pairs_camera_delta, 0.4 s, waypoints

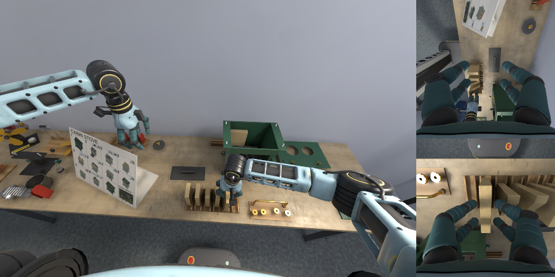R 88 235 659, 0 64 77, -100 -4 3, 28, tips 19 -22 131, 19 22 131, -19 22 131, -19 -21 131. L -243 -2 525, 0 64 77, 6 -76 64, 55, tips 18 36 131, 19 -35 131, -19 -36 131, -19 36 131. Base. Camera 788, 0 -64 -77

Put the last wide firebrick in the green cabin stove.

R: position x=+0 y=+4 z=+5 rotation rx=-0.1 ry=-0.2 rz=-0.4 grip=-1 thumb thumb_x=+0 thumb_y=+1 thumb_z=+0 index index_x=+0 index_y=-1 index_z=+0 middle middle_x=+0 middle_y=-1 middle_z=+0 ring ring_x=+0 ring_y=+0 ring_z=+0 | L: position x=+1 y=+0 z=+1 grip=+1 thumb thumb_x=+0 thumb_y=+0 thumb_z=+0 index index_x=+0 index_y=-1 index_z=+0 middle middle_x=+0 middle_y=+0 middle_z=+0 ring ring_x=+0 ring_y=+0 ring_z=+0 | base forward=-1 left=+1 turn_left=+0.0
